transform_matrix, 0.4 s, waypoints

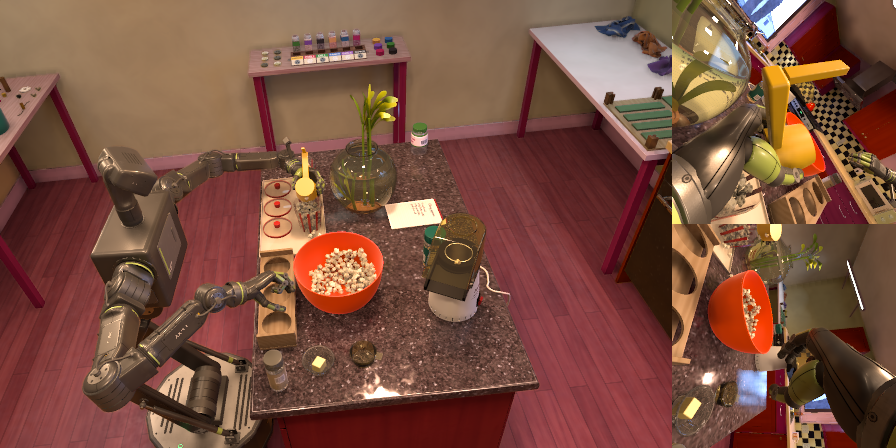R 471 -235 1168, 71 -7 -70, 34 91 25, 42, tips 15 19 124, 24 75 125, 6 76 125, -10 40 66, -21 39 59. L 509 322 1119, -11 -99 0, -99 11 0, 67, tips 17 -6 125, 21 -88 126, 4 -89 125, -13 -90 121, -28 -85 109. Base. Camera 671 -1177 2267, -3 75 -66, 100 -2 -7
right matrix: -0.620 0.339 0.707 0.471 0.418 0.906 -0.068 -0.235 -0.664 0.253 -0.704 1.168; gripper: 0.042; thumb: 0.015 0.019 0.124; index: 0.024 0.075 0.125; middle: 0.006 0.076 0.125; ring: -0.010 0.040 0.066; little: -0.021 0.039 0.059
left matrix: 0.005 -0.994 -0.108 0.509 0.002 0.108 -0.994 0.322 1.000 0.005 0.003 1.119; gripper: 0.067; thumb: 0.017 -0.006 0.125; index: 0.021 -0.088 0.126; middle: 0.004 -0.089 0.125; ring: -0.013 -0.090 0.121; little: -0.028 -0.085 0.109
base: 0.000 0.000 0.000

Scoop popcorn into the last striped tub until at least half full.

right matrix: -0.620 0.339 0.707 0.471 0.418 0.906 -0.067 -0.235 -0.663 0.254 -0.704 1.168; thumb: 0.015 0.018 0.124; little: -0.021 0.039 0.060
left matrix: 0.004 -0.994 -0.108 0.509 -0.142 0.107 -0.984 0.318 0.990 0.019 -0.141 1.119; gripper: 0.053; thumb: 0.017 -0.038 0.121; index: 0.021 -0.072 0.125; middle: 0.004 -0.080 0.125; ring: -0.012 -0.085 0.122
